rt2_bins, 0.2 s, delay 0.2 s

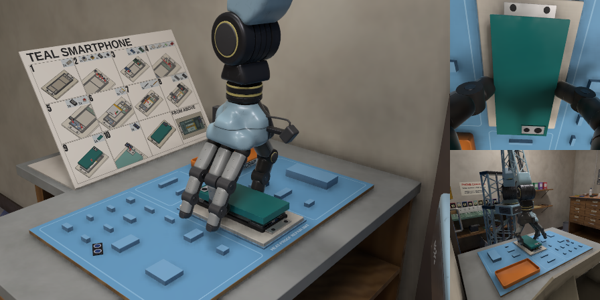R 474 -319 911, 2 0 -100, 36 93 0, 68, tips 0 -47 172, 30 106 171, 0 45 173, -30 106 170. Camera 226 430 1308, 33 -87 -37, -94 -35 0

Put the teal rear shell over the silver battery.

0 128 128 123 128 128 128 165 128 128 128 128 128 128 128 128 128 128 128 128
